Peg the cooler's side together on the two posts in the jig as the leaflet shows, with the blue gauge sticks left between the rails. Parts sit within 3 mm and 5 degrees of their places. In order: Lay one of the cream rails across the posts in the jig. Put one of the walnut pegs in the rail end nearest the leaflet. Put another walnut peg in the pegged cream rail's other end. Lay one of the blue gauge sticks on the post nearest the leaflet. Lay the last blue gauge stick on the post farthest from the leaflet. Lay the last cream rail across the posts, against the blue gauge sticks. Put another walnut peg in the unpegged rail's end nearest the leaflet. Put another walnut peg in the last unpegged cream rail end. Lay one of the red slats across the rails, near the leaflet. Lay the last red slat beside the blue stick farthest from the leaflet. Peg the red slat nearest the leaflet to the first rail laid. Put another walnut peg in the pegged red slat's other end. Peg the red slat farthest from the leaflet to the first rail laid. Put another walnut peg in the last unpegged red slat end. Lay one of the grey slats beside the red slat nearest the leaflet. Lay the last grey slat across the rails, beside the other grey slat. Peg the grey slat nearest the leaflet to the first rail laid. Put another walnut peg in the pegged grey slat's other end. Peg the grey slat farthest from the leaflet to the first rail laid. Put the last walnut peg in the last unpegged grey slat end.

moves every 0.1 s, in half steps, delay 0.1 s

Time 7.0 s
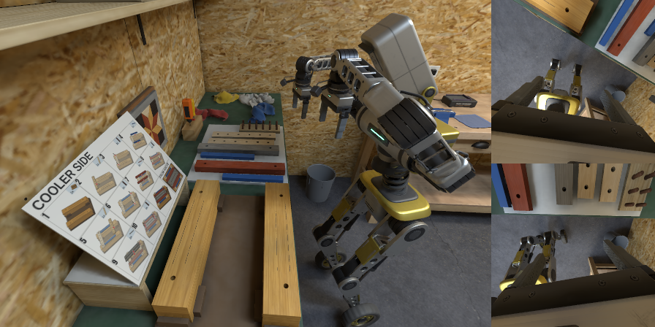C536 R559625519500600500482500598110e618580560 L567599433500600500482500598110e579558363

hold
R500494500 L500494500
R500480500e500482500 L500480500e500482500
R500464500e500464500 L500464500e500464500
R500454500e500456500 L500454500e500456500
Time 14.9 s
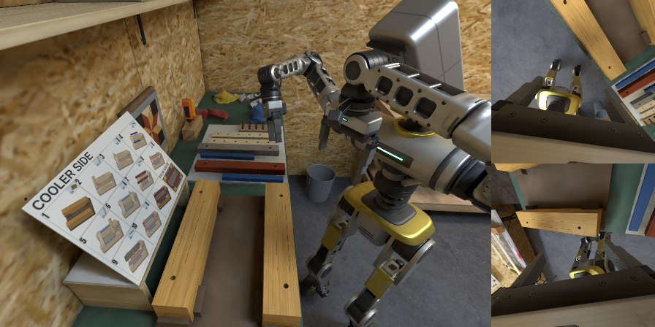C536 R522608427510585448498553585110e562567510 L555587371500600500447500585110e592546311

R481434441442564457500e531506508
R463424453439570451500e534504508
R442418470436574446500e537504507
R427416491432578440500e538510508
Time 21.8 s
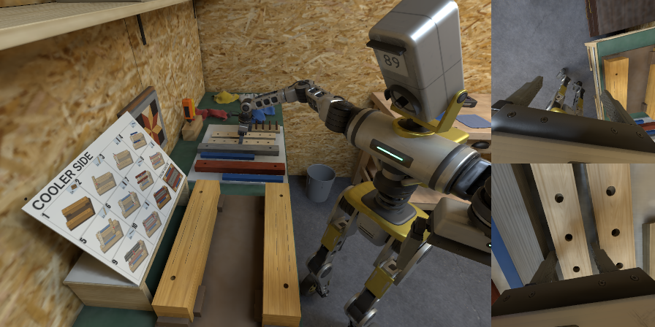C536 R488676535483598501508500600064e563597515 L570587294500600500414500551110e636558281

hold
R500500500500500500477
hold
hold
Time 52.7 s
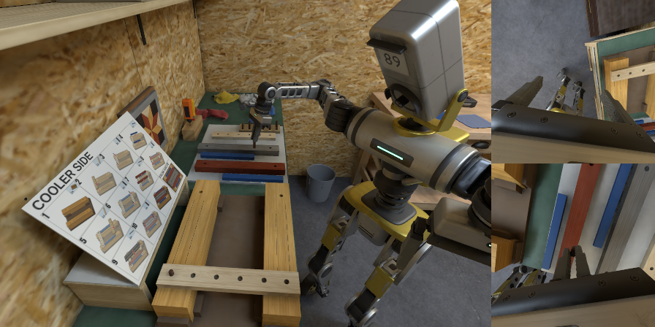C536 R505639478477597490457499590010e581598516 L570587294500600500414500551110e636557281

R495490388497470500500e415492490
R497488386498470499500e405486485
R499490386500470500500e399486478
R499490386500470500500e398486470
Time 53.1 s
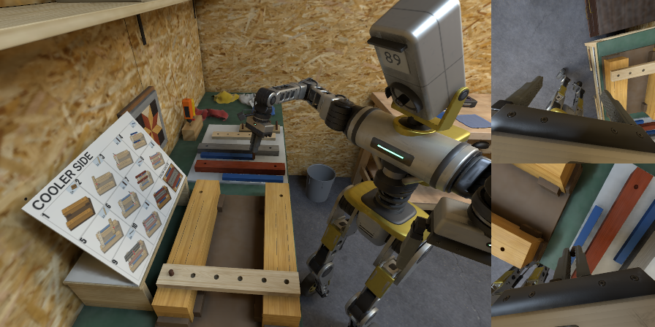C536 R504637453480597485439500579010e562595515 L570587295500600500414500551110e637557281

R503492388498470499500
R504492386497470500500
R505492388499472502500
R505492388500472500500
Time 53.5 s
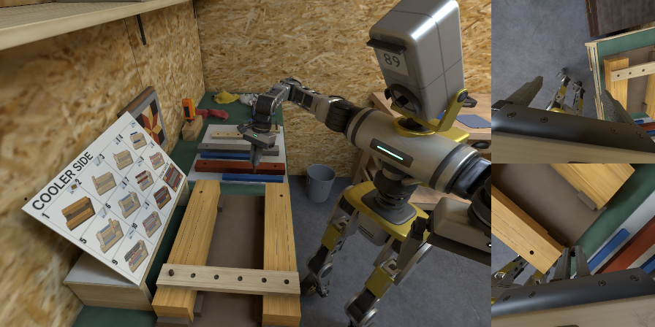C536 R504635429484597480422500563010e540592506 L570587295500600500414500551110e636558281

R508494387500470500500
R511494387498470499500e420482409
R513494388497470500500e431482405
R515494387499470502500e439484401
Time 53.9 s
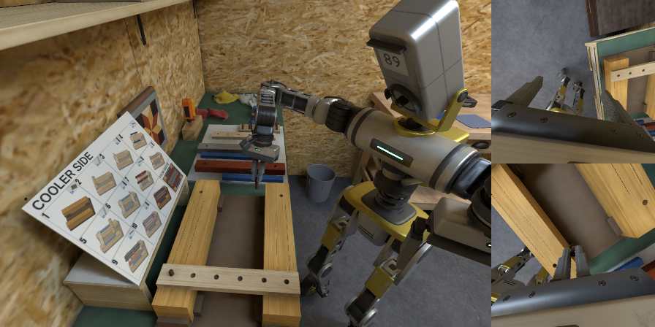C536 R505634407488597478412500547010e519589488 L570587294500600500414501551110e636558281

R517496389500472500500e448486395
R519496390498472499500
R522496389497470500500
R522496389499470502500
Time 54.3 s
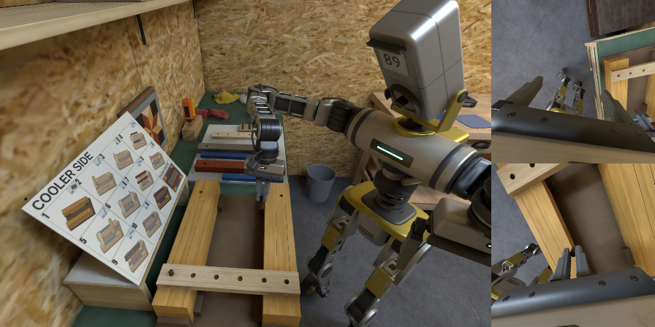C536 R509633380494597476403500524010e508586465 L570587294501600500414501551110e636558281

R524498389500472500500
R528498391500472500500
R529498392497472500500e505492392
R529500392497472500500
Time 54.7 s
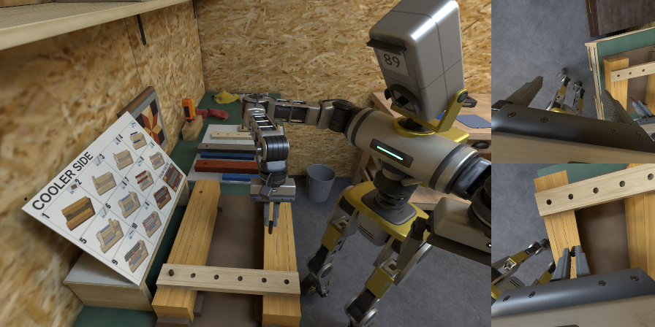C536 R514632356500597475400500503010e504585441 L570587294500600500414501551110e636558281

R529500392499472502500
R527500406499474502500
R520498428497480500500
R509500457497488500500
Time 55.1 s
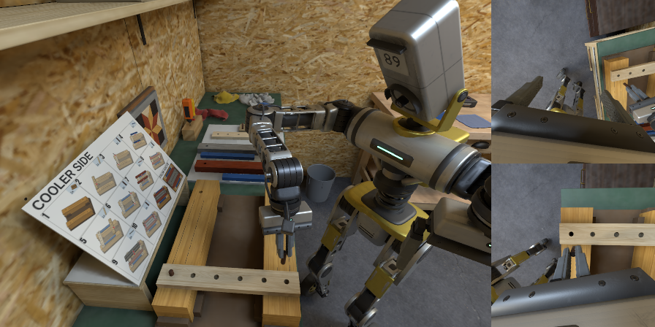C536 R520632335504597475401500484010e508585418 L570587294500600500414501551110e636558281

R502500484
R500500497500500500500
hold
hold
R497510500
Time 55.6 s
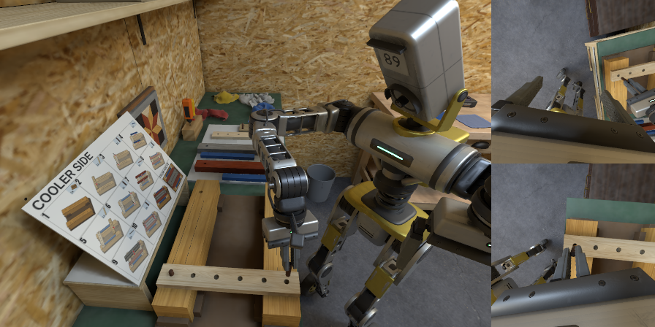C536 R522632327506597475403500477010e510586413 L570587294500600500414500551110e636558281

R497520500
R500528500
R500532500
R500532500
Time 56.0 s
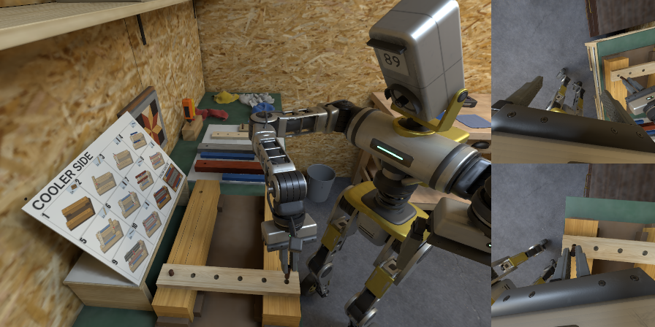C536 R522636327506597475403500477011e510587413 L570587294500600500414500551110e636558281

R500528500
R500528500e499510502
R499530502e500508500
R500528500e500506500
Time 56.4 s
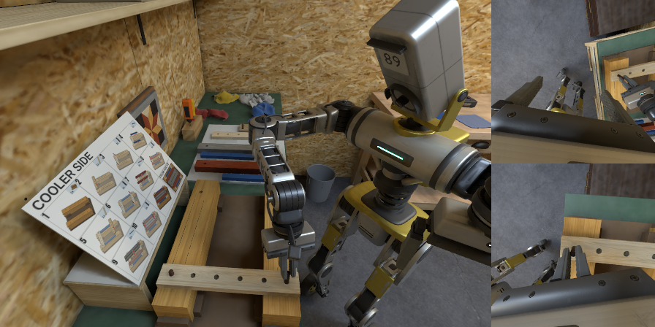C536 R522641327506597475403500477011e510591413 L570587294500600500414500551110e636557281

R500526500e498510499
R499522502e500512500
R499516502
R500508500
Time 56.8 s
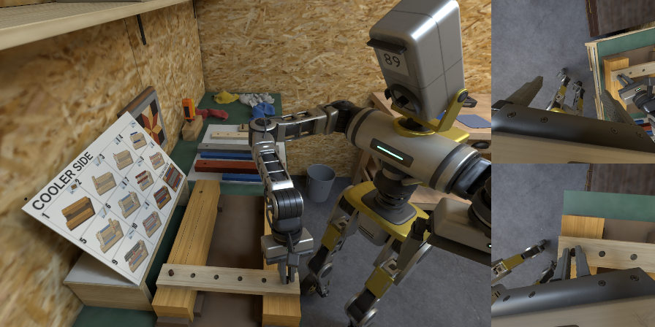C536 R522648327506597475403500477011e510593413 L570587294500600500414500551110e636558281

hold
hold
R500502500500500500530
hold
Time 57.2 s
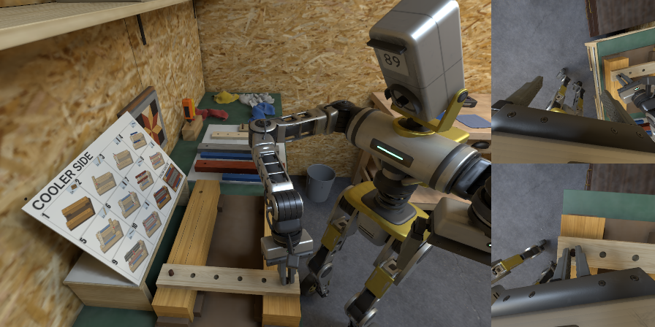C536 R522649327506597475403500477012e510593413 L570587294500600500414500551110e636558281

hold
R500498500
R500488500
R500468500
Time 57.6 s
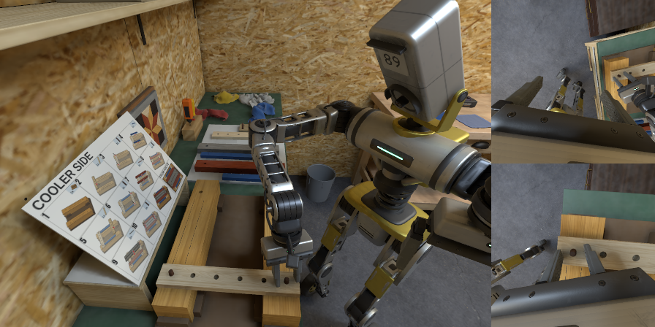C536 R522649328506597475403500477041e510593413 L570587294500600500414500551110e636558281

R495452516502496501500
R489448546502488501500
R482460576504480501500
R477482595506474502500e478488578
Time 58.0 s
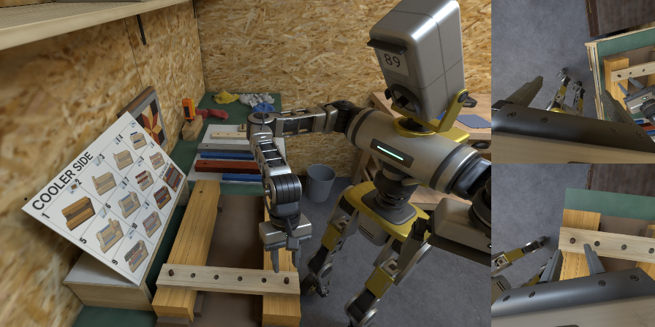C536 R520639334507597476404500471041e508589417 L570587294500600500414500551110e636558281

R476498604506472502500e481496587
R475504605506472502500e486500594
R474506607506470502500
R474506607506470502500
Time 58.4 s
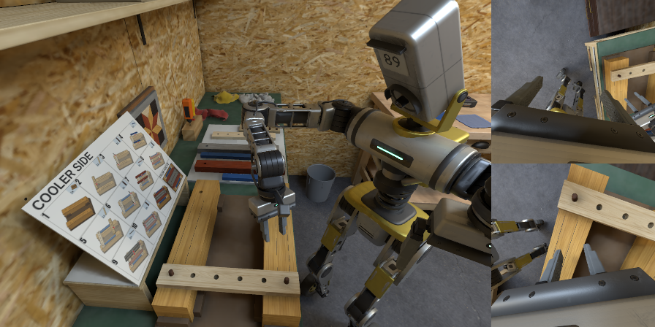C536 R515638356509598482412499452041e504588436 L570587294500600500414500551110e636558281

R475506608506472502500
R474508607508472503500
R474510607506472505500
R475512605505472504500e523498587
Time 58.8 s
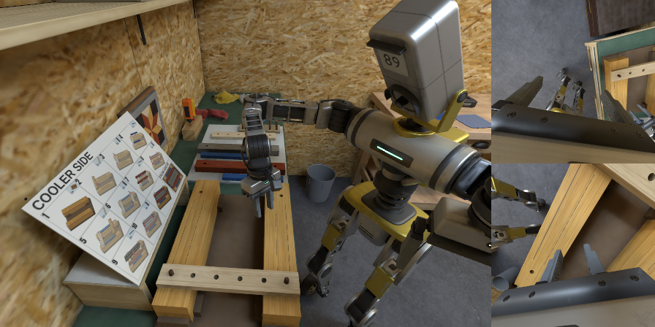C536 R510639379510599488424500434041e505590456 L570587294500600500414500551110e636558281

R473512604505472504500
R473514604505470504500
R473516604505472504500
R473518604504472505500
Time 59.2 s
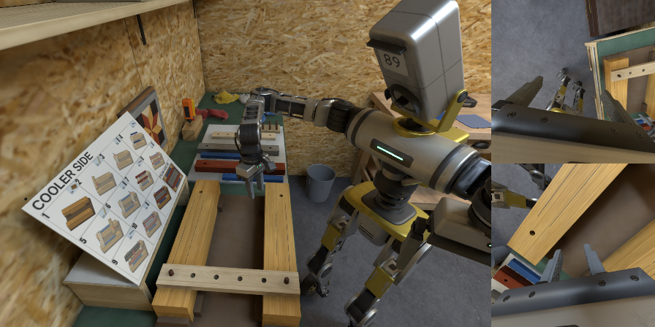C536 R504642402510599493440500420041e511591475 L570587294500600500414500551110e636558281

R473522604504472505500
R474524603504472505500
R474526600504472505500
R474530600504472505500
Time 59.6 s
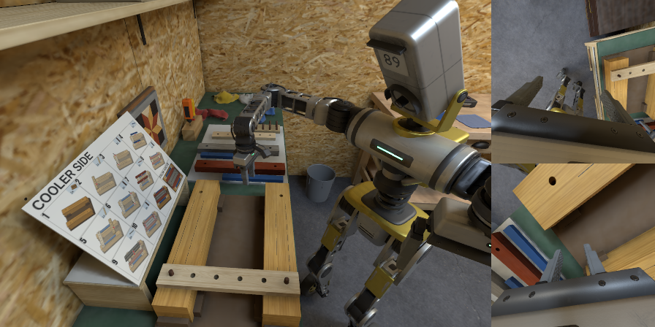C536 R499647425507600496458500409041e522593491 L570587294500600500414500551110e636558281

R474536600502474507500
R474540597502474507500
R476544594502474507500
R477550589501474506500
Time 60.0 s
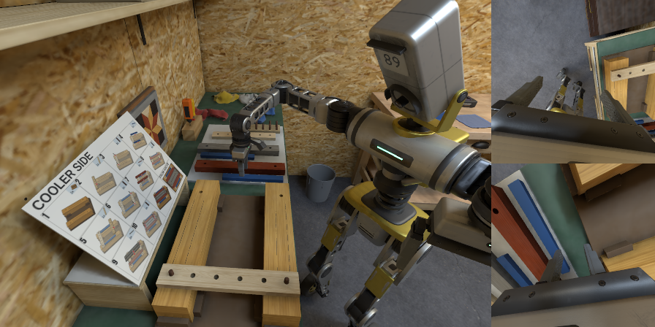C536 R493655446503600499477500403041e534593502 L570587294500600500414500551110e636558281

R479548576502478504500
R483536557502484504500
R490522535500490503500
R497510515
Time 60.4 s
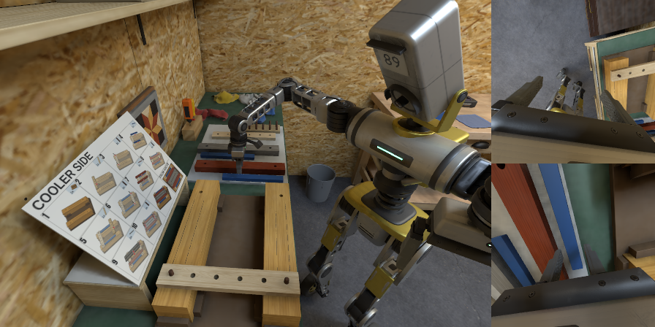C536 R489664461500600500491500400041e542592507 L570587294500600500414500551110e636558281

hold
hold
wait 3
R500500497
hold
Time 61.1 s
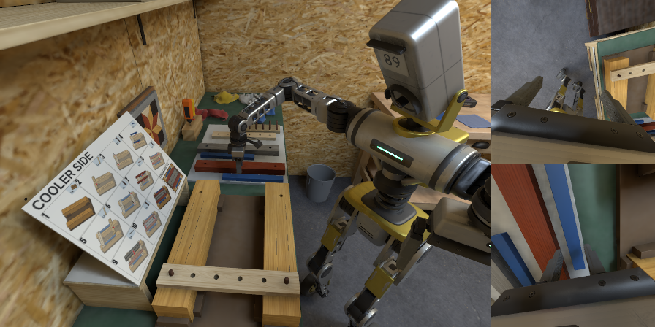C536 R489665462500600500492500400041e542592507 L570587294500600500414500551110e636558281

hold
hold
R503518500
R506538499
R503546500
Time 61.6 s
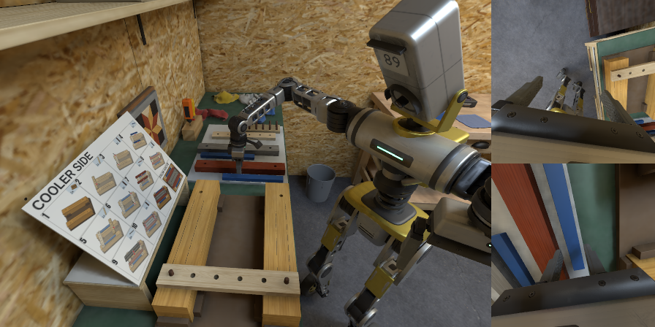C536 R489665462500600500492500400041e542592507 L570587294500600500414500551110e636558281

R502544501
R501538498
R501530498
R500518500
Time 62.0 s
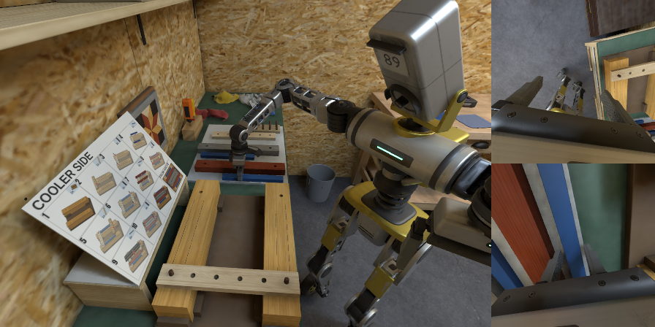C536 R490675461500600500492500400041e540593506 L570587294500600500414500551110e636558281

hold
hold
hold
R500498500500500500474
hold
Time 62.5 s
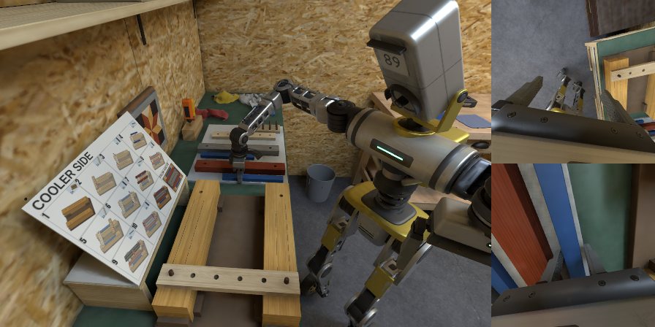C536 R490678461500600500492500400041e539593505 L570587294500600500414500551110e636558281

hold
hold
R500488500
R500466500
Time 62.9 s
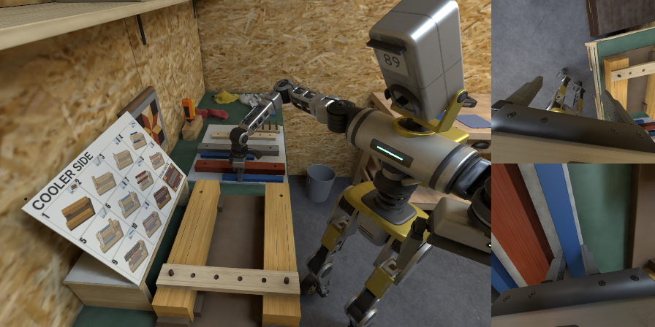C536 R490678461500600500492500400029e539593505 L570587294500600500414500551110e636558281

R498440493500504500500
R490416483500512500500
R482406464500522500500
R475414449501530498500
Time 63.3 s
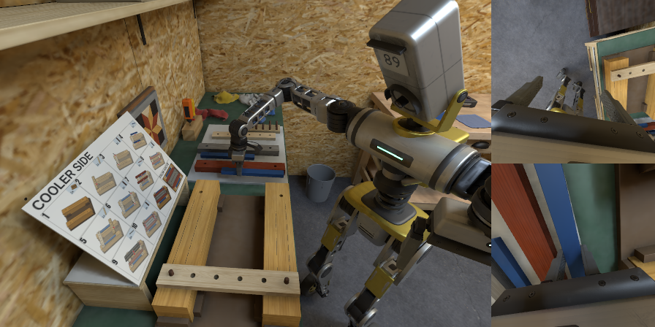C536 R489666460500600500488500401029e541592507 L570587295500600500414500551110e636558281

R471428442501536498500
R468442439500538500500
R468452439500538500500e449494458 Le498500499
R469460438500538500500
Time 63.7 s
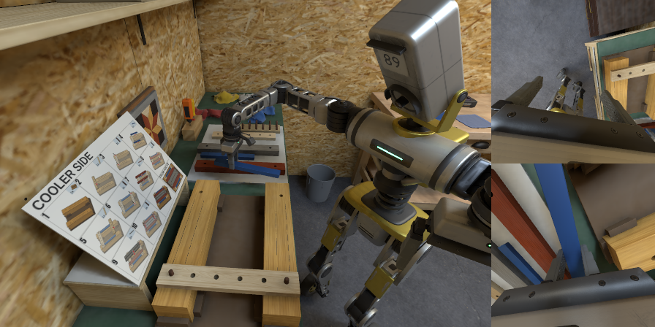C536 R483649448500600500463500407029e532593501 L570587294500600500414500551110e636558281

R467466436500538500500
R470476439500536500500
R468480439499536502500
R468484439499538502500
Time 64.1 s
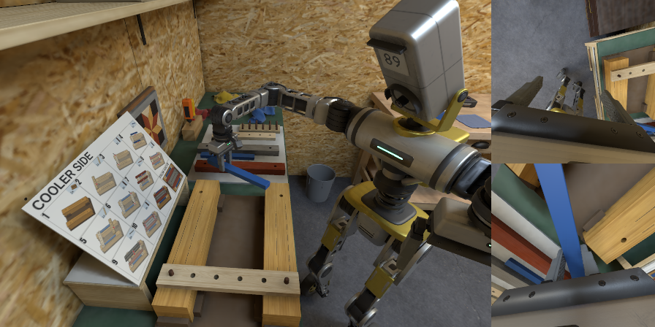C536 R476642435500600500439501421029e521591490 L570587294500600500414500551110e636558281

R468488439500538500500
R468490439500538500500
R470494439500538500500
R470498439499538502500e472490440
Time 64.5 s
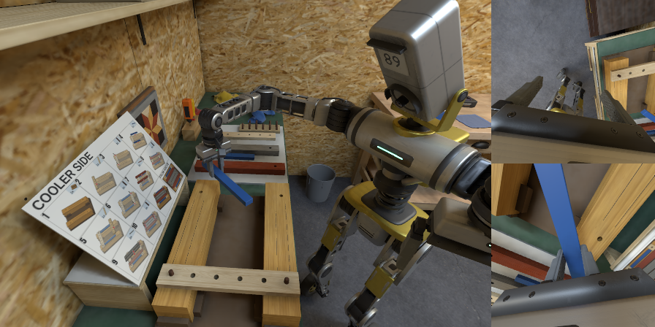C536 R469639421500600500419500442029e513591478 L570587294500600500414500551110e636558281

R468500439499538502500
R468500439500538500500
R470504439500536500500
R470506439499536502500
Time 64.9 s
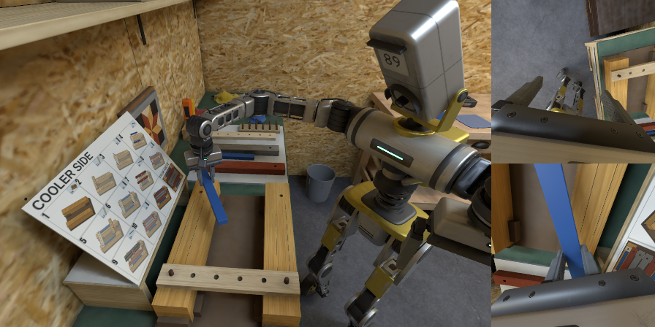C536 R462639408500600500405500467029e507589464 L570587294500600500414500551110e636558281

R468506439499538502500
R468508439500538500500
R473508446500532500500
R480506460499524502500
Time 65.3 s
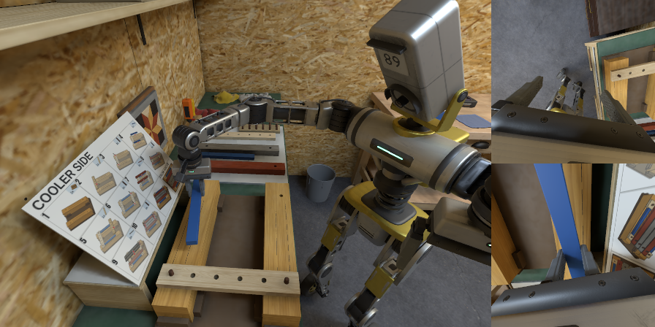C536 R455640395501600500400501495029e504590447 L570587294500600500414500551110e636558281

R488504476499516502500
hold
hold
R499498502
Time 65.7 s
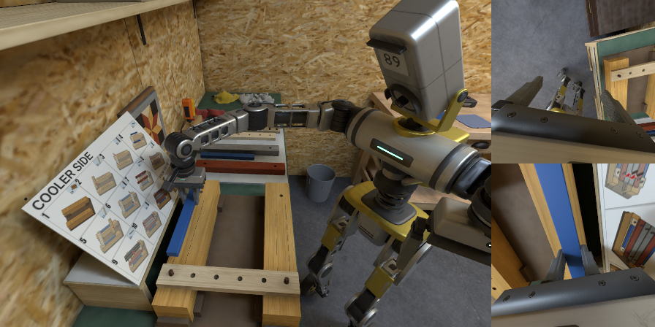C536 R452642389500600500400500508029e504590439 L570587294500600500414500551110e636558281

hold
hold
R501516506
R501532508
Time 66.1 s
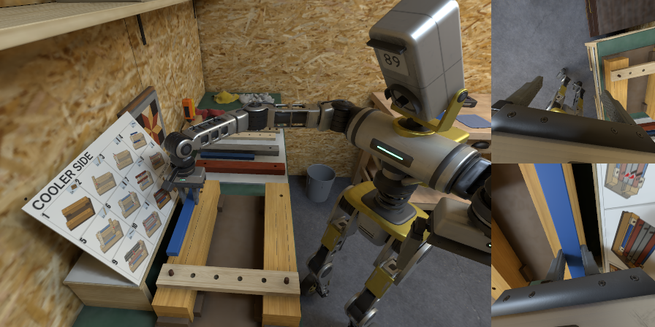C536 R452641389500600500400500508029e504590439 L570587294500600500414500551110e636558281

R501538508
R500534503
R500530500
R501524496
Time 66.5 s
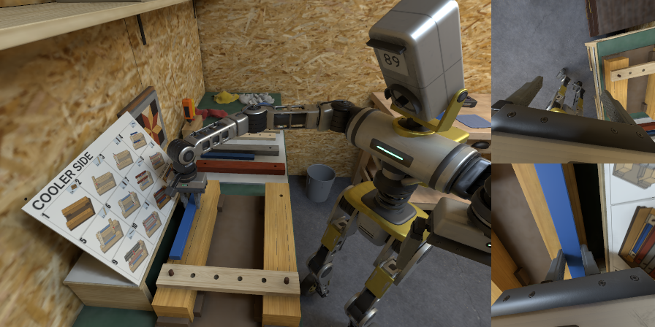C536 R452648391500600500400500508029e504594441 L570587295500600500414500551110e636558281

R500520493
R499518492
R499512494
hold
